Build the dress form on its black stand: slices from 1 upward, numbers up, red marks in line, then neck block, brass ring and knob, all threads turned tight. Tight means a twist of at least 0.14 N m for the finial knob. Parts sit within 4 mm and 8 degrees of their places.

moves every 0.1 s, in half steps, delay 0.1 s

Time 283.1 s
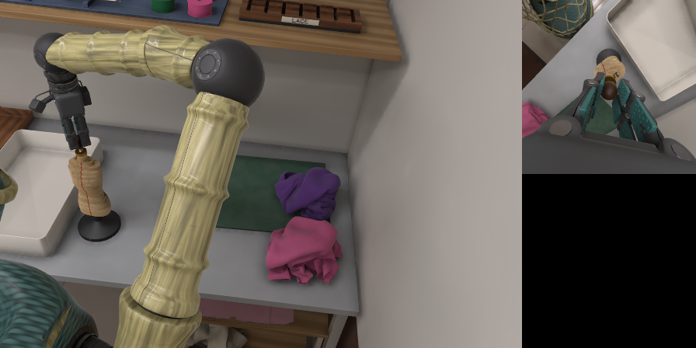C542 R401681473501600500450500587024e497592408

R500514500
R500510500
R500508500
hold
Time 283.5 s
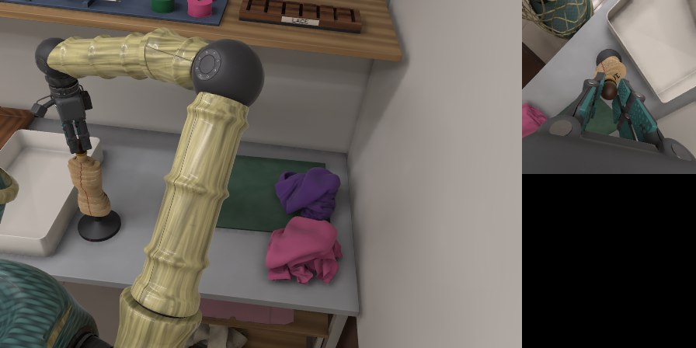C542 R401683473501600500450501587024e497592409

hold
R496504498500516500500e494496497
R496504498500538500500
R496504498500566500500
R496504498500592500500e454460465
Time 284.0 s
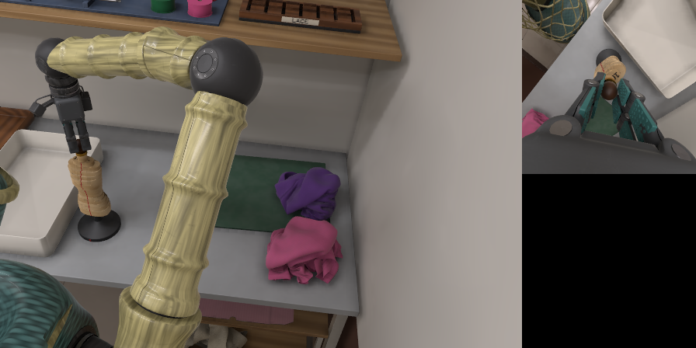C542 R401683473501600500462500593024e495591408

R496504500500602500500
R496504500500604500500
R496504500500606500500
R496504500500608500500
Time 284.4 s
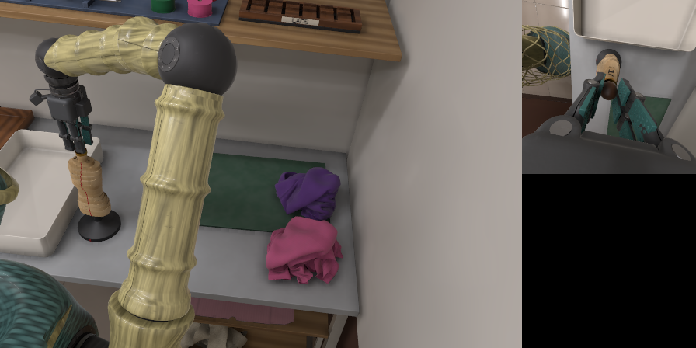C542 R401683473501600500534500594024e484581399

R496504500500606500500e425466455
R498504500500606500500
R498504502500606500500
R498504502500604500500
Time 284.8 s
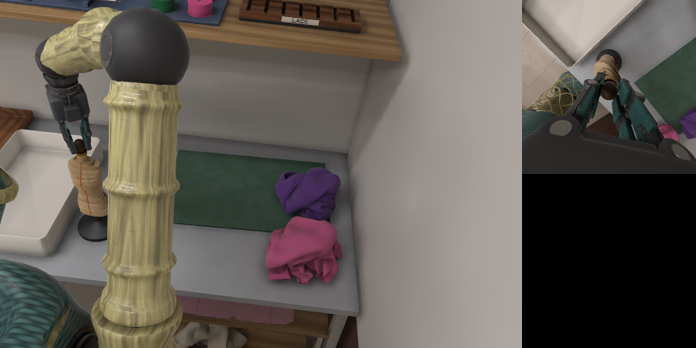C542 R401683473500600500592500540024e467573388

R498504502500606498500
R498504502500606498500
R498504502500606498500e406498459
R500504502500606498500
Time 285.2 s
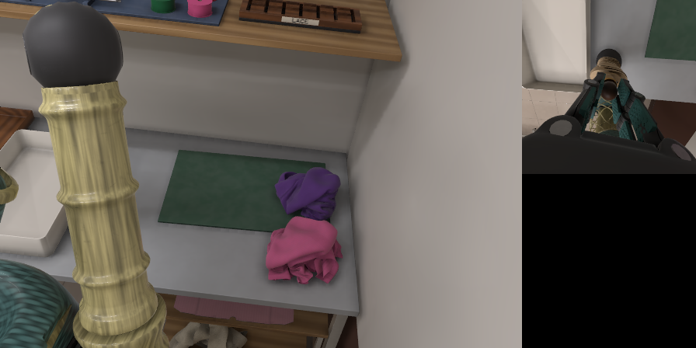C542 R401683473500600499593499463024e447570378

R500504502500602498500e433506472
R500504502502596498500e471504489
R502504500500594500500e496500500
R500504500500592500500e502500502
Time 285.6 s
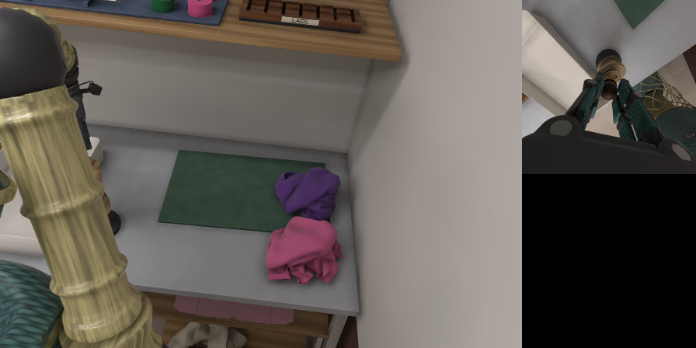C542 R401683473501600499541499409024e435570373

R500504500500590498500e498500500
R500504500500590500500e494502499
R500504500500586500500e506500503
R500504500500568500500e521498510
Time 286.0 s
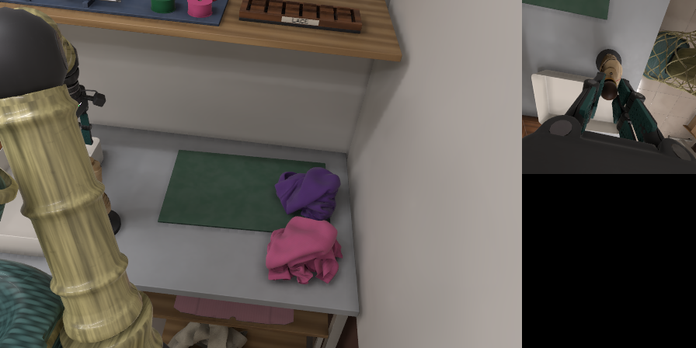C542 R401683473500600499474499404024e434570373

R500504500500546500500e527498513
R500504500500524500500
Re507500505
hold
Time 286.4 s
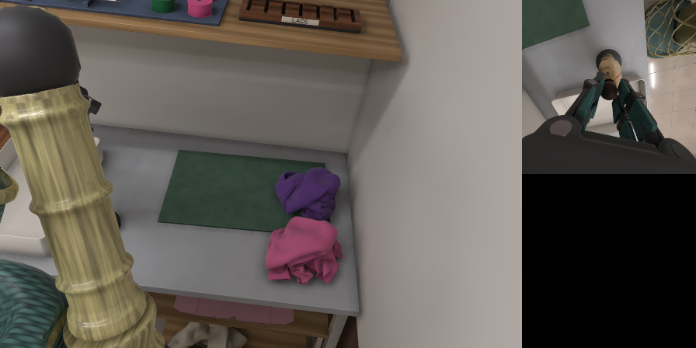C542 R401683473500600499441499419024e438570374

hold
R500502500e508500503
R500500500e517500506
R500498500e523498509
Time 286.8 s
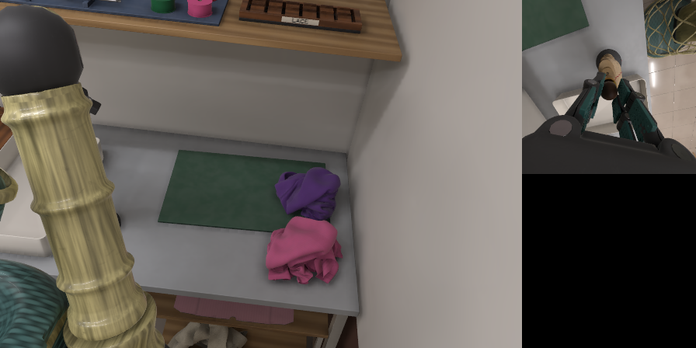C542 R401683473500600499440500420024e440570375

R500496500e521498508
Re514498504
hold
hold
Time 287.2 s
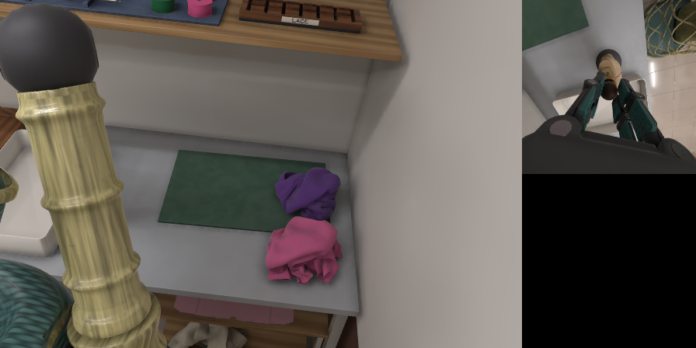C542 R401683473500600499440499420024e443570376

R500496500500500500513
hold
hold
hold
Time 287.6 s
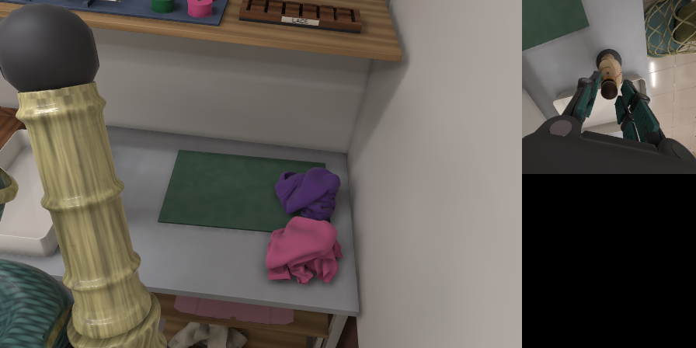C542 R401683473500600499440500420037e444570376

R498500500500490500500
R498500500500472500500
R500500500500446500500e550504524
R500500500500418500500
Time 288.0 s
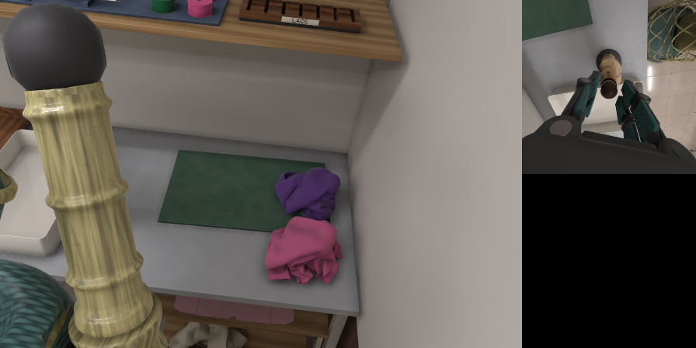C542 R400683473500600499453500411037e446570377

R502500500500400500500e587512546
R500502500500392500500
R498502500500392500500e589526552
R498500500500394500500
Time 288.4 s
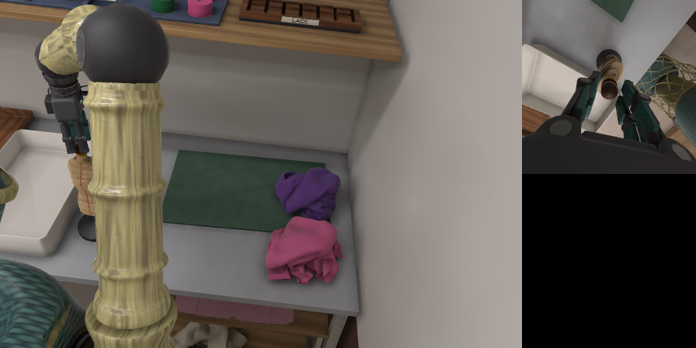C542 R401683473501600500528499404037e463572386

R500500502498394500500e580536553
R498500500498394500500
R498502500500394500500e571544552
R498502500500392500500
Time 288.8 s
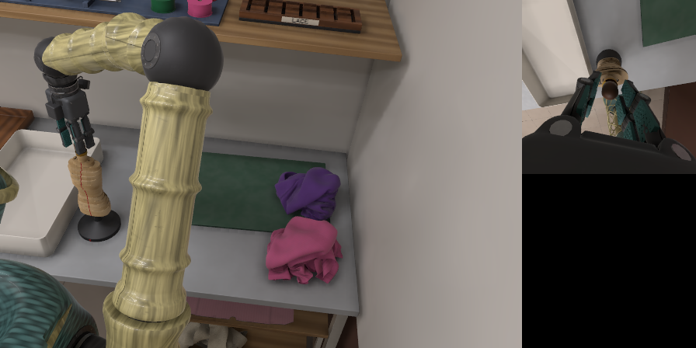C542 R400683474501600500589499455037e481580397

R498500500498392500500e561552549
R498500500498394500500
R498502498500394500500e551554544
R498500498500392500500
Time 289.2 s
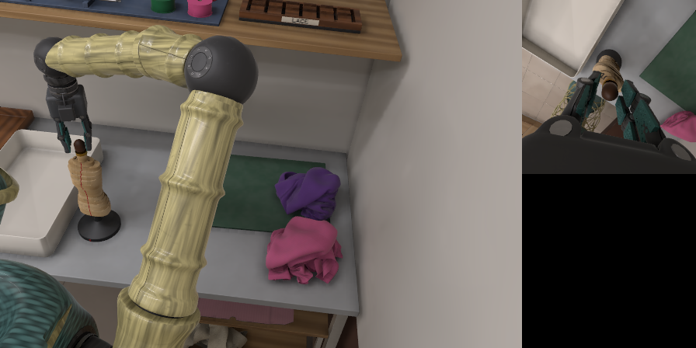C542 R400683474501600500593499536037e494591408

R500502498498392500500e541554543
R500502498498392500500
R500502500500394500500e534556538
R498500498500394500500
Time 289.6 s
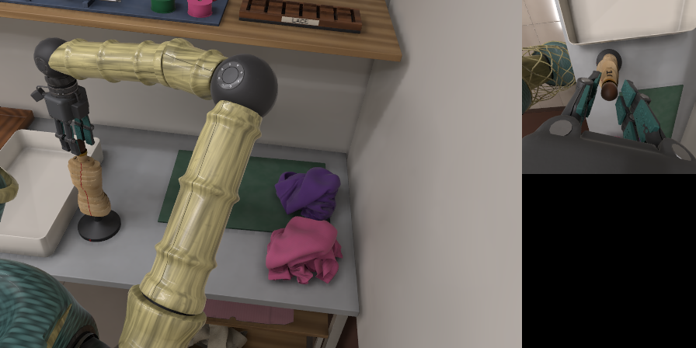C542 R400683473501600500537500593037e504602417

R500500498500392500500e526556533
R500500500500392500500
R500502500498392500500e518554532
R500500500498392500500
